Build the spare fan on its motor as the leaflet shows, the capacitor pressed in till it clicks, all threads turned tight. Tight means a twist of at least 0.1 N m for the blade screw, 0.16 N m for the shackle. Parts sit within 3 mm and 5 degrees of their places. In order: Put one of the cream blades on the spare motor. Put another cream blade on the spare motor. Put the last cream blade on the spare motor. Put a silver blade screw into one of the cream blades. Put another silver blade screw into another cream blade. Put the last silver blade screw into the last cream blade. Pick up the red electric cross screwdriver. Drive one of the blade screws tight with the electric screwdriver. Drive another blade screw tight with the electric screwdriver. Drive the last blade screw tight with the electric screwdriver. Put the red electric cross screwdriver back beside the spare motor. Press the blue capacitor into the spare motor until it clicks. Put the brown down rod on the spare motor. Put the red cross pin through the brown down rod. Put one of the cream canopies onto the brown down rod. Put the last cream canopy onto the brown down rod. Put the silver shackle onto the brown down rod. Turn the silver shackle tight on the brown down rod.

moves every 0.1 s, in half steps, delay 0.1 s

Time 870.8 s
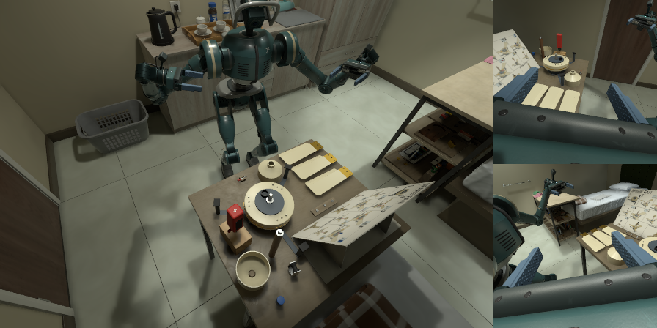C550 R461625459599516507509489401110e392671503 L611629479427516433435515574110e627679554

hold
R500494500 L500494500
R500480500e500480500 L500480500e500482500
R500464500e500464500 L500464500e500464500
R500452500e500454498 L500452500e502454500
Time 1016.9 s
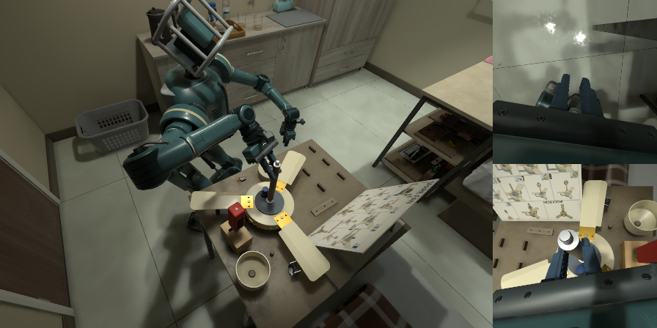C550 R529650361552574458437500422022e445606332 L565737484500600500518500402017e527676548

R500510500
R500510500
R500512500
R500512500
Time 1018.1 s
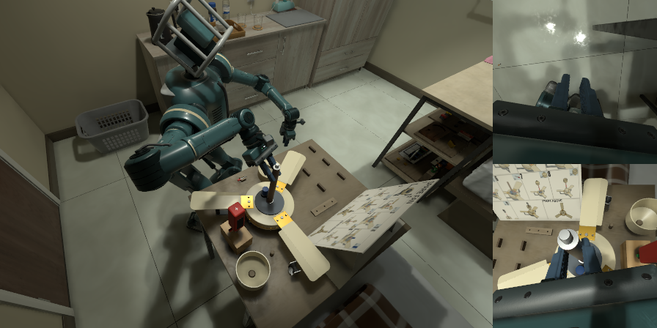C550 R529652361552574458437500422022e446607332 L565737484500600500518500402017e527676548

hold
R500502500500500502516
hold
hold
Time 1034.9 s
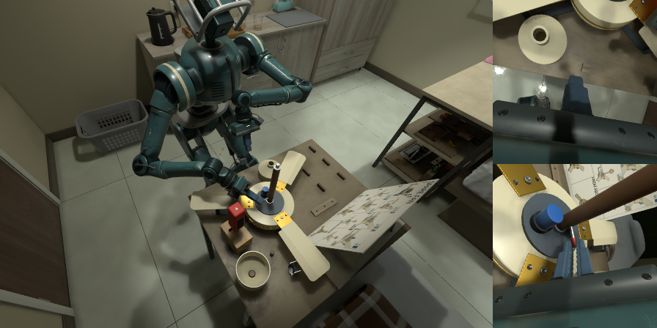C550 R521682357582549470531418451007e408678393 L508677414516593465415495448000e564637470

R509500504
R509500506
R509500506
R509500506
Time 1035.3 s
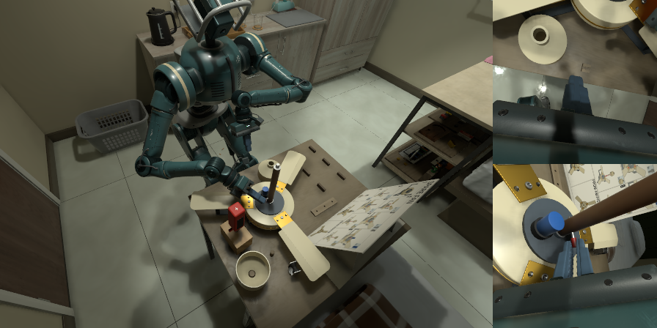C550 R523682358582549470531418451007e409679393 L508677414516593465415495448000e564637470

R507500505
hold
R502500502
hold
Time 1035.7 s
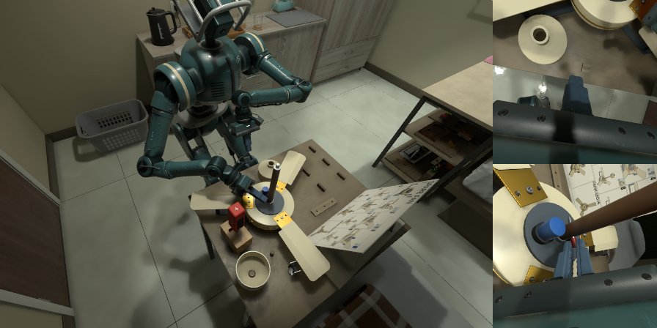C550 R524682359582549470531418451007e411680393 L508677414516593465415495448000e564637470

hold
hold
R500500500500500500510
R500500500500500500509
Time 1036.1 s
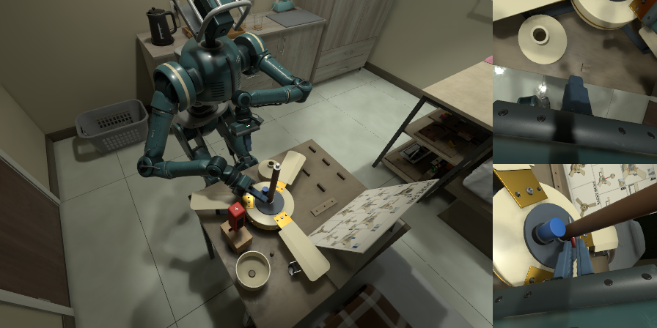C550 R525682359582549470531418451008e411680393 L508677414516593465415495448000e564637470

hold
hold
R492496501 L506500501498500498540
R481490508 L515502503495504497540
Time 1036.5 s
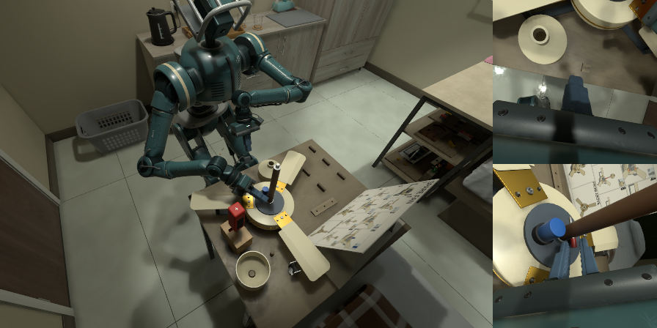C550 R524682359582549470531418451016e411680393 L508677414516592465415495448000e564637470

R467480510502502500500 L528504507489510494540
R454470507504504499500 L541506511484514491540
R449462497510510500500 L551506513481516487536
R450462485518516499500 L555506512479518486500
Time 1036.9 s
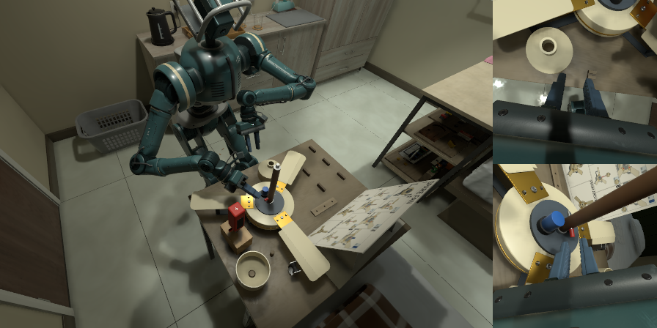C550 R516677361582549469529419449016e404677393 L515678416518588455411495455033e570637476

R454464472524520498500 L555508512479518486500
R457464465526522497500 L554508514481516487500
R459464467528522497500 L545506512484514489500
R458464473528522497500 L532504508486512492500
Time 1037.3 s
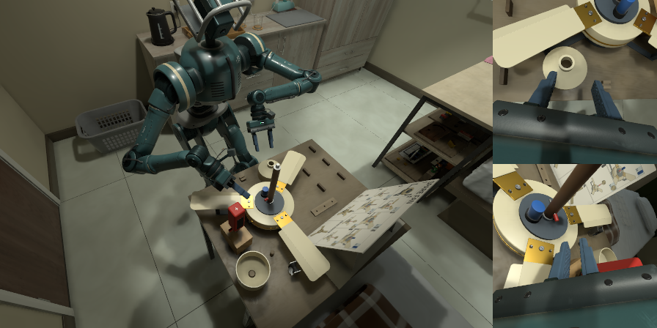C550 R505668354577555467518432429016e399672391 L528679419520577439405499469056e581638493

R460464483528524497500 L519502505493508495500
R462464495528524497500e501494494 L509500502498502498500
R464464501526522497500
R462464505526522497500
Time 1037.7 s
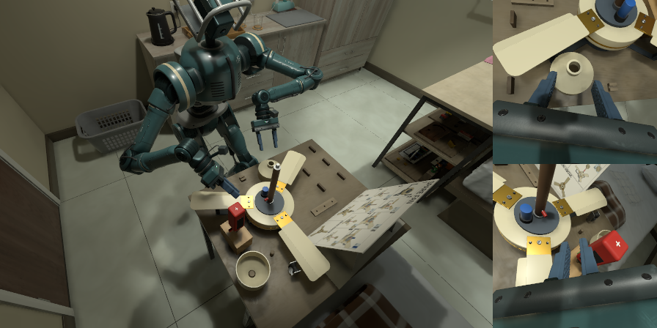C550 R498662352573560466505446416016e398670390 L530680420519574436404500472056e582638497

R462464505528524497500
R464464505528524497500
R465464509528522497500
R465464517528522497500
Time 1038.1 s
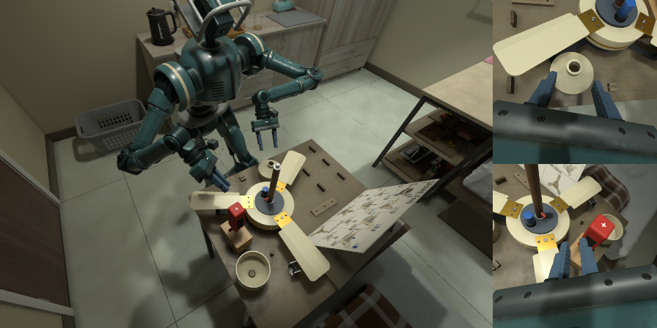C550 R489653353568566467487467407016e398666387 L530680420519574436404500472056e582638497

R466466527528522497500
R468464537528524497500
R469464542526524497500
R470466544526522497500e485466486
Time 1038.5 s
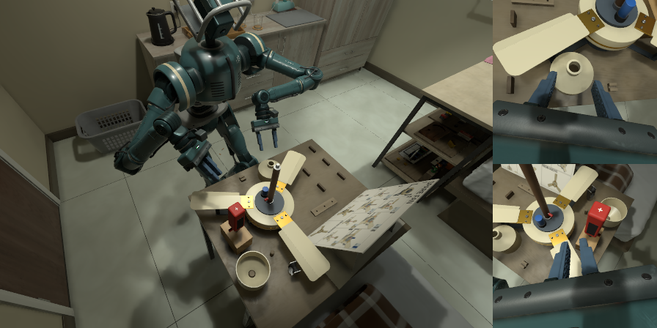C550 R482646359564571469472485405016e398663385 L530680420519574436404500472056e582638497

R473470540522518498500e470454489
R481478528516514499500e466454494
R489488518512508498500e476468501
hold
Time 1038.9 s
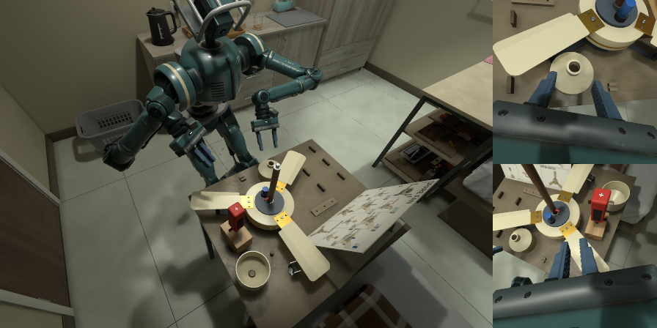C550 R477640367561574472459499409016e391653383 L530680420519574436404500472056e582638497

R500498500
hold
R500500500
L501504496
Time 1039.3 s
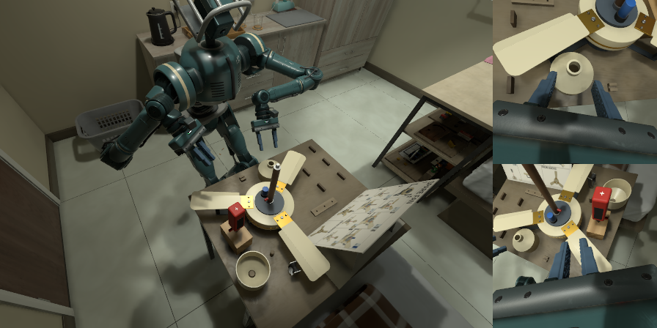C550 R477640367561574473459500409016e391653383 L530680420519574436404500472056e582638497

L502510491
L505520483
L509530474
L511538470
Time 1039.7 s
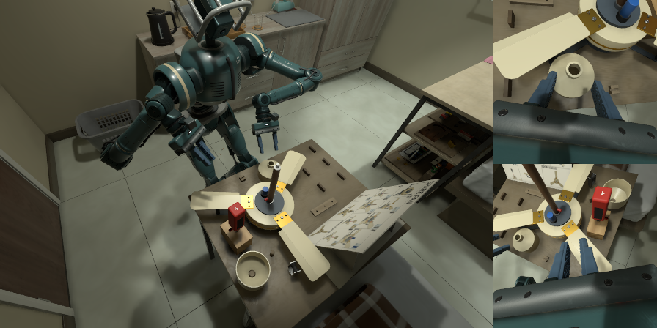C550 R477640367561574473459500409016e391653383 L531684416519574436404500472056e581640496

L510538468e492514489
L509534470e492512489
L508528476e492510491
L505522483
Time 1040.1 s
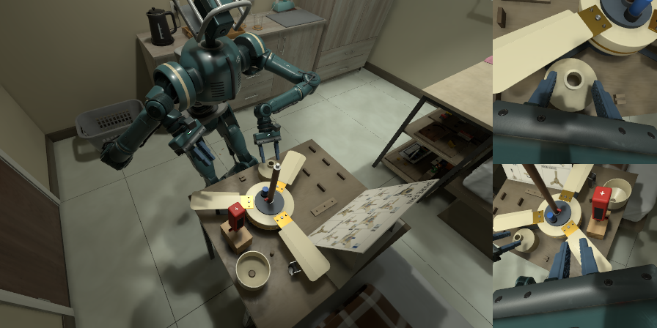C550 R477640367561574473459500409016e391653383 L533691410519574436404500472056e580643494

L504512489
L501506494
hold
hold
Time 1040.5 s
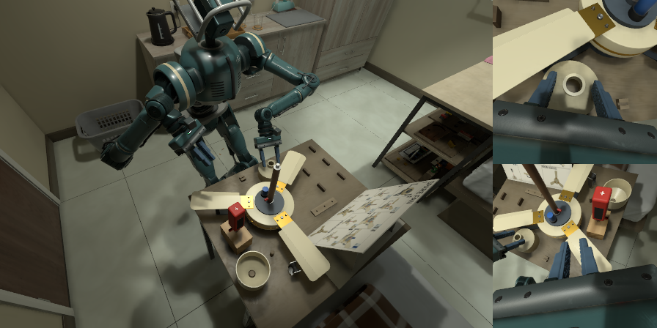C550 R477640367561574473459500409016e391653383 L534693408519574436404500472056e579644493

hold
L500500502500500500460
L500500500500500500460
L500500500500500500460
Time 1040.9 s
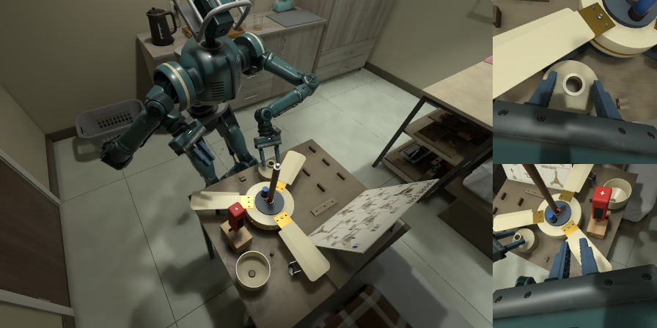C550 R477640367561574473459500409016e391653383 L534693408519574436404500472051e579644493

L500500500500500500460
L500500500500500500463
hold
hold
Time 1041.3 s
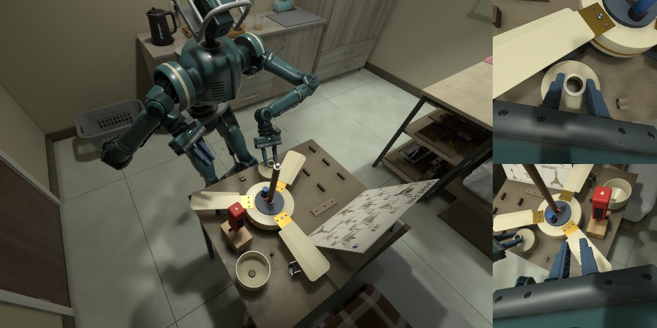C550 R477640367561574473459500409016e391653383 L534693408519574436404500472033e579644493

hold
L498494509
L495486517
L493478528
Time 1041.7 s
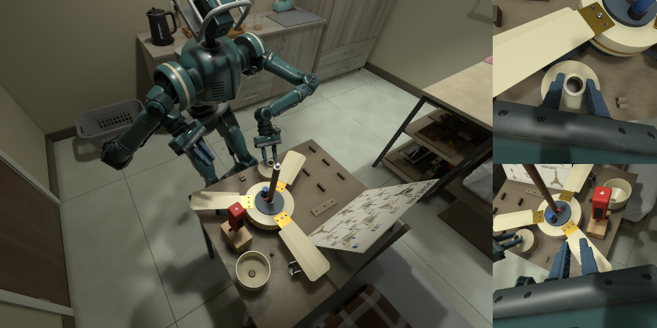C550 R477640367561574473459500409016e391653383 L533692410519574436404500472033e580643494

L490470534
L489456529
L487442519e507464495
L482428503500502500500
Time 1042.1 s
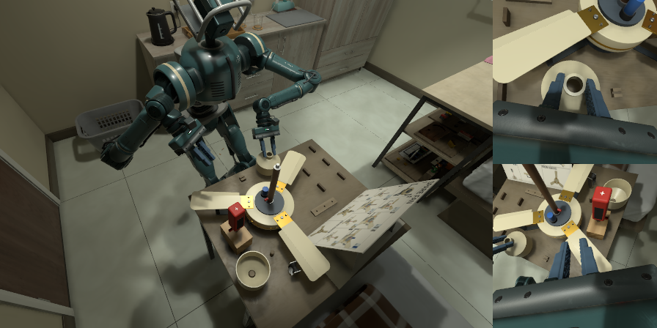C550 R477640367561574473459500409016e391653383 L531683416519574436404500472033e581639495

L474416491
L464408484500502500500
L462404481500504500500
L459402479500504500500e479438453
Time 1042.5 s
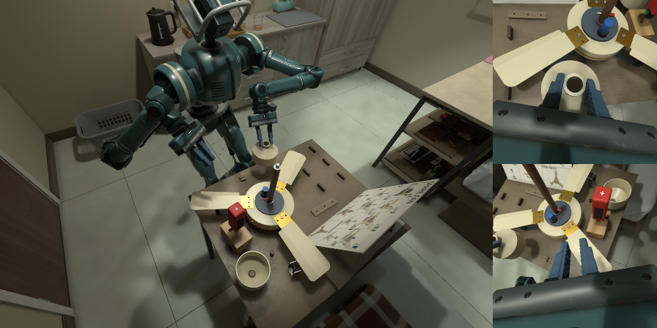C550 R477640367561574473459500409016e391653383 L525666414518574436404500473033e580631490

L459402479500504500500
L459402477500504500500
L459404477500504500500
L461404479498504500500
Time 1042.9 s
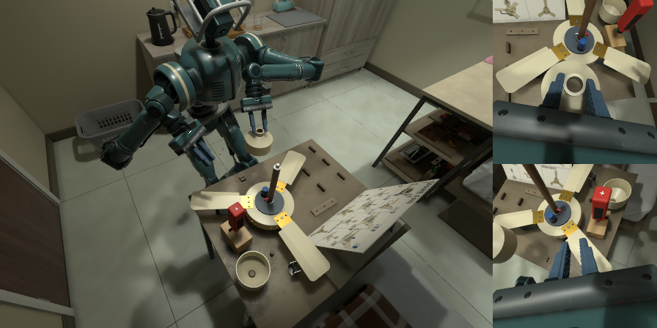C550 R477640367561574473459500409016e391653383 L516645409516575435403500476033e574618480

L461404479498504500500
L459404479500504500500
L461404477500504500500
L465416468498506500500
